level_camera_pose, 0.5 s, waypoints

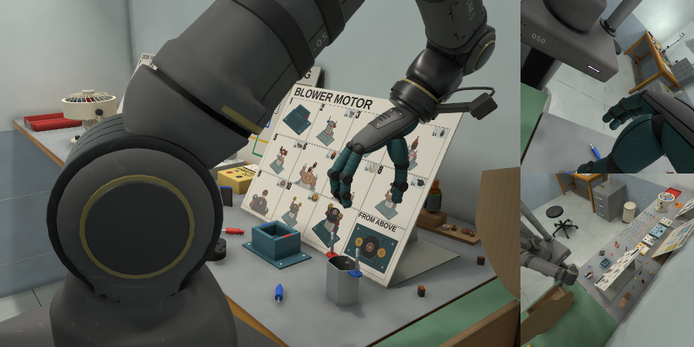R 140 221 592, -1 100 0, -98 -1 -18, 56, tips 13 5 105, 18 73 105, 3 73 105. Base. Camera 411, 0 30 95, 100 1 0
R535555398499600500402499482056t500500500i500500500m500500500 B500500500

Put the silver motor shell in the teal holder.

R531582415500600501409500458056
